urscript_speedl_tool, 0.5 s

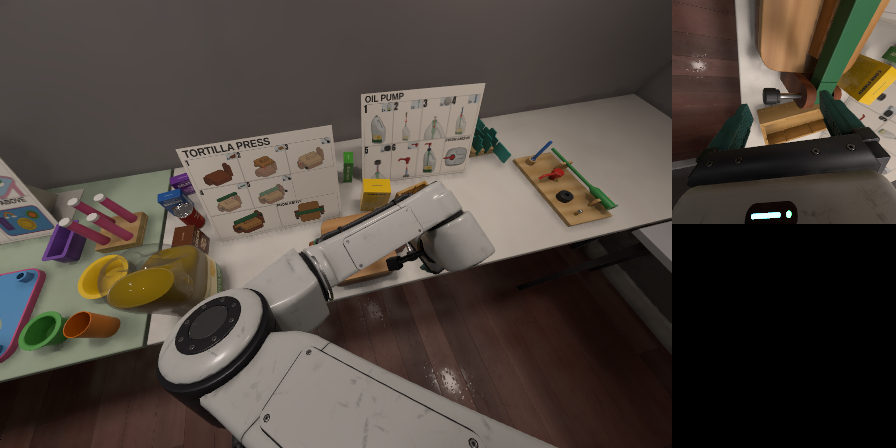R 198 527 225, 3 93 36, -56 -28 78, 94. Base. Camera 682, 0 87 49, 100 0 0

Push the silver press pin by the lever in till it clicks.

speedl(in_tool([-0.016, 0.018, 0.014, 0.11, 0.22, 0.64]), a=5)
rq_move(0)
set_base([0.000, 0.000, 0.000])
